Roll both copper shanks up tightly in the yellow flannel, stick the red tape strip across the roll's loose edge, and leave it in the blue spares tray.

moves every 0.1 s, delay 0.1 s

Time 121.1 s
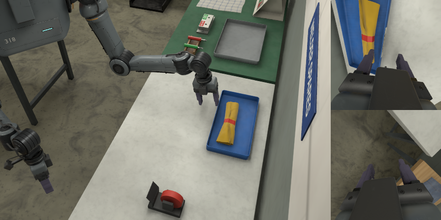C547 R390768403510598482549479415067e320730474 L547754497523597492408524530062e452724531

hold
hold
hold
hold
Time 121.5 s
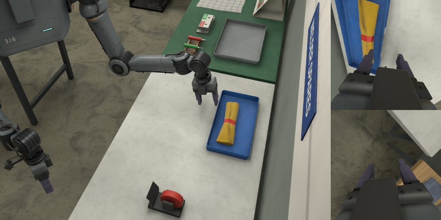C547 R390768403510598482549479415067e320730474 L547754497523597492408524530062e452725531

hold
hold
hold
hold
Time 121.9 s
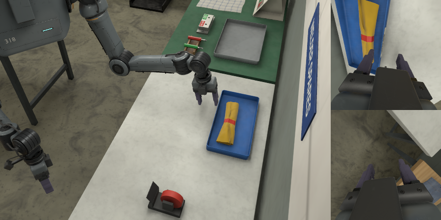C547 R390768403510598482549479415067e320730474 L547754497523597492408524530062e452725531

done
